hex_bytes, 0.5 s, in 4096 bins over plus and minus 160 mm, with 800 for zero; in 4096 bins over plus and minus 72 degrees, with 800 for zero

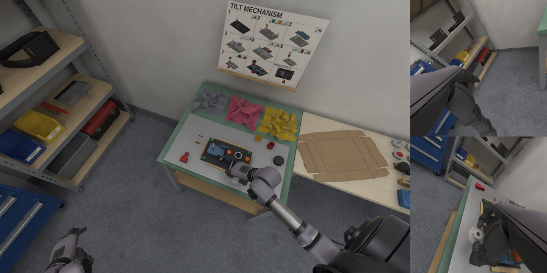R 149 847 248, 1 100 0, -77 0 64, 18, tips 15 24 109, 23 69 110, 5 44 67, -12 42 59, -27 39 53. L -447 779 -23, 0 100 0, 58 0 -81, 96, tips 15 12 123, 26 -105 124, 5 -106 125, -16 -106 122, -40 -102 103. Base. Head -36 60. Camera 1667, 0 87 50, 100 0 0

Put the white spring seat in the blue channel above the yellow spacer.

63FCF7628800802846F7C7FF80D7FC7F97E57E98007FE7E37FE80C7E57FF8027F2800800800800800800000800800800800800800800800800800800800800800800800800800800800
